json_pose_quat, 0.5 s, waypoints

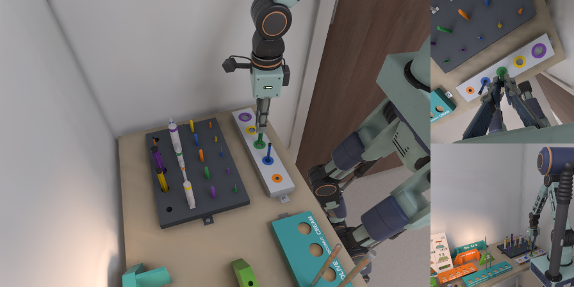R 405 -51 87, 0 0 -100, -9 -100 0, 10. Base. Camera 538 466 608, -1 -67 -75, -99 9 -6
{"arm": {"position": [0.405, -0.051, 0.087], "rotation": [0.000, -0.999, 0.046, -0.001], "gripper": 0.010}, "base": [0.000, 0.000, 0.000]}

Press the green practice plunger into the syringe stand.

{"arm": {"position": [0.405, -0.051, 0.082], "rotation": [0.001, -0.999, 0.045, -0.001], "gripper": 0.000}}
